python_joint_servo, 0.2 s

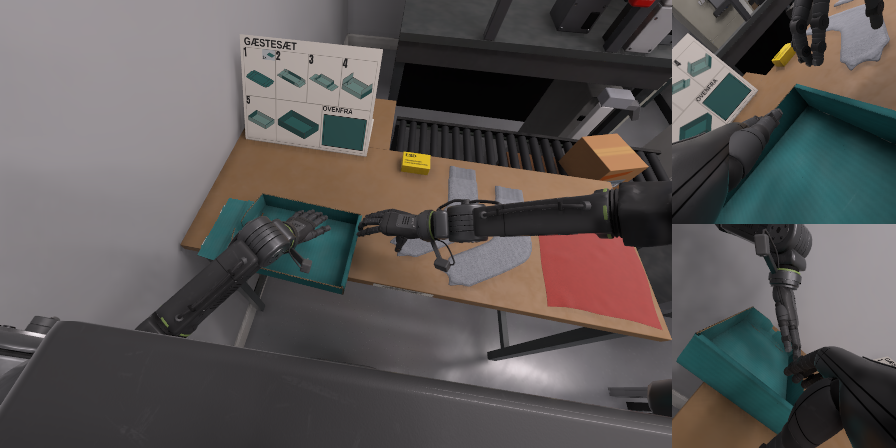R joints 85 37 -132 101 35 10 34, 436 -47 893, 6 30 -95, 18 94 31, 81, tips 12 -11 103, 18 89 104, 3 90 105, -11 91 102, -23 88 86. L joints -1 28 -30 120 11 -68 23, 414 125 863, 0 0 -100, -95 31 0, 24, tips 47 -87 62, 22 -120 81, 4 -127 87, -15 -122 82, -34 -103 71. Torso joints 819. Base. Head 8 59. Camera 120 10 1474, 51 7 -86, 14 -99 0
right.servo_j([1.486, 0.650, -2.312, 1.755, 0.609, 0.179, 0.594])
right.gripper.move(0.081)
right.move_thumb(0.012, -0.011, 0.103)
right.move_index(0.018, 0.089, 0.104)
right.move_middle(0.003, 0.090, 0.105)
right.move_ring(-0.011, 0.091, 0.102)
right.move_little(-0.023, 0.088, 0.086)
left.servo_j([-0.010, 0.497, -0.530, 2.088, 0.192, -1.185, 0.394])
left.gripper.move(0.024)
left.move_thumb(0.047, -0.087, 0.062)
left.move_index(0.022, -0.120, 0.081)
left.move_middle(0.004, -0.127, 0.087)
left.move_ring(-0.015, -0.122, 0.082)
left.move_little(-0.034, -0.103, 0.071)
torso.move(0.819)
base.move(0.000, 0.000, 0.000)
head.move(0.145, 1.027)

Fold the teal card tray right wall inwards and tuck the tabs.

right.servo_j([1.576, 0.749, -2.402, 1.783, 0.587, 0.248, 0.621])
right.move_thumb(0.012, -0.010, 0.103)
right.move_little(-0.024, 0.088, 0.086)
left.servo_j([0.117, 0.412, -0.628, 2.049, 0.216, -1.170, 0.302])
left.gripper.move(0.025)
left.move_thumb(0.047, -0.087, 0.063)
left.move_middle(0.003, -0.128, 0.086)
left.move_ring(-0.014, -0.121, 0.082)
